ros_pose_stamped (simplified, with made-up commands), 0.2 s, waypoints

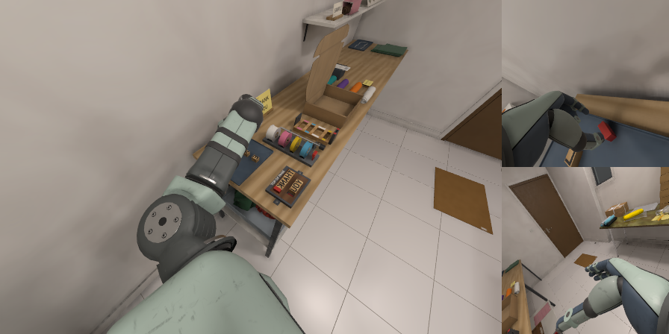R 460 -226 385, 68 65 -33, 61 -76 -24, 81, tips 13 -10 103, 18 89 104, 3 90 105, -11 90 102. L 429 632 73, 6 15 -99, 91 -41 -1, 25, tips 13 -14 104, 13 -66 105, 5 -36 62, -8 -34 55. Base. Head 49 51. Camera 103 58 621, 40 47 -78, 76 -65 0
right_pose: {position: {x: 0.4597, y: -0.2259, z: 0.3850}, orientation: {x: -0.789, y: -0.204, z: -0.504, w: 0.285}}
right_gripper: {position: 0.0806}
right_thumb: {thumb_x: 0.0125, thumb_y: -0.0103, thumb_z: 0.1033}
right_index: {index_x: 0.0178, index_y: 0.0890, index_z: 0.1043}
right_middle: {middle_x: 0.0033, middle_y: 0.0896, middle_z: 0.1053}
right_ring: {ring_x: -0.0106, ring_y: 0.0899, ring_z: 0.1022}
left_pose: {position: {x: 0.4294, y: 0.6317, z: 0.0734}, orientation: {x: -0.837, y: -0.541, z: -0.067, w: 0.047}}
left_gripper: {position: 0.0245}
left_thumb: {thumb_x: 0.0128, thumb_y: -0.0138, thumb_z: 0.1044}
left_index: {index_x: 0.0131, index_y: -0.0655, index_z: 0.1053}
left_middle: {middle_x: 0.0055, middle_y: -0.0363, middle_z: 0.0620}
left_ring: {ring_x: -0.0082, ring_y: -0.0337, ring_z: 0.0553}
base: {forward: 0.0000, left: 0.0000, turn_left: 0.000}
head: {pan: 0.864, tilt: 0.898}

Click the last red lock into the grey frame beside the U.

right_pose: {position: {x: 0.4598, y: -0.2257, z: 0.3850}, orientation: {x: -0.789, y: -0.204, z: -0.505, w: 0.285}}
left_pose: {position: {x: 0.4298, y: 0.6317, z: 0.0734}, orientation: {x: -0.835, y: -0.544, z: -0.066, w: 0.047}}
left_gripper: {position: 0.0250}
left_thumb: {thumb_x: 0.0126, thumb_y: -0.0139, thumb_z: 0.1044}
left_index: {index_x: 0.0131, index_y: -0.0657, index_z: 0.1053}
left_middle: {middle_x: 0.0055, middle_y: -0.0368, middle_z: 0.0613}
left_ring: {ring_x: -0.0082, ring_y: -0.0338, ring_z: 0.0549}
base: {forward: 0.0000, left: -0.0001, turn_left: 0.000}
